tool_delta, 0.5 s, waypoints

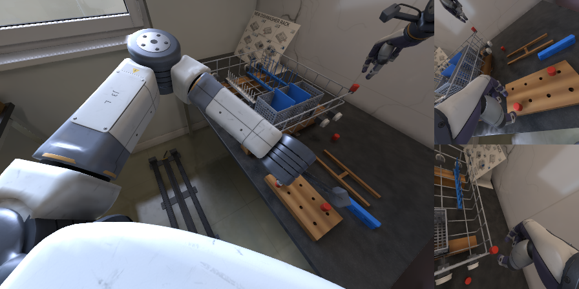R 530 256 527, 3 100 -4, 29 3 96, 20, tips 15 23 125, 15 71 126, 6 43 74, -10 40 66, -21 39 60. L 210 423 208, 0 100 0, -72 0 -69, 25, tips 15 -19 124, 15 -74 125, 6 -44 74, -10 -40 66, -22 -38 60. Base. Camera 513, 0 79 62, 100 0 0

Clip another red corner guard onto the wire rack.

R500500500500500500501t500500500i500500500m500500500l500500500 L501499551499499500501t500500500i500500500m500500499r500501500l500500500 B500500500
